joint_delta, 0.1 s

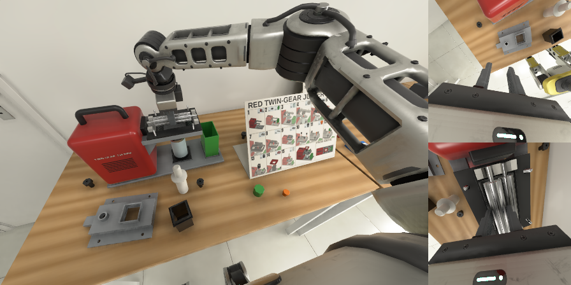R joints 104 8 -103 73 -87 77 -25, 543 4 231, 26 0 -97, 97 0 26, 30. L joints 132 63 -108 107 -66 104 4, 381 300 356, 0 0 -100, -64 -76 0, 34. Torso joints 436. Base. Head -16 45. Camera 119 -23 511, 68 -20 -71, -28 -96 0

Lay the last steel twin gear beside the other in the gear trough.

R495501496507493494507490 L500501500501500500501500 B500500500
